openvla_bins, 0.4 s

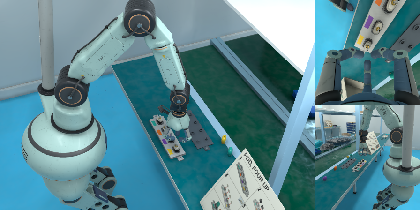R 81 139 1695, -1 73 69, 94 -23 27, 18, tips 0 -17 133, 15 8 133, -15 9 133. Base. Camera 1348, 1 -73 -69

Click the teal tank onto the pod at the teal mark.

128 128 128 128 128 128 106 128 107 139 147 139 139 109 140 139 128 128 128
